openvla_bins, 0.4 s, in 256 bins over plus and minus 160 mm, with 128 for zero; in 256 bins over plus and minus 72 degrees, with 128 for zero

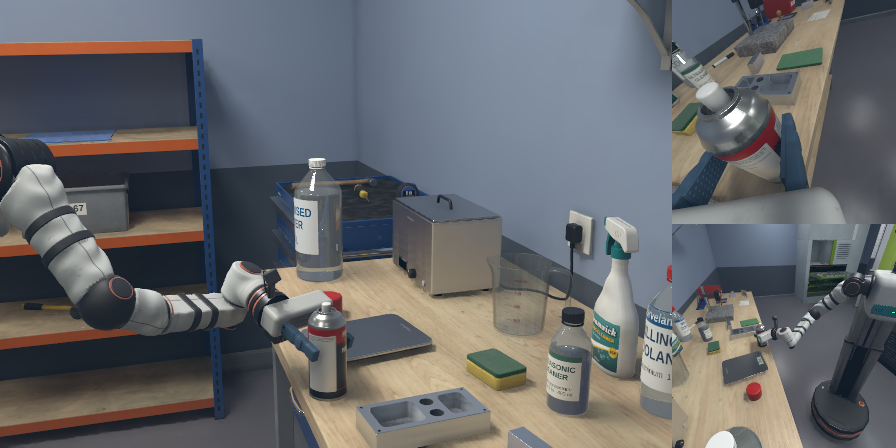R -35 209 1181, 63 49 -60, -74 17 -65, 65. Camera 577, -2 -97 -24

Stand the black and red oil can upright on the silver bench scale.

128 118 125 128 126 128 147
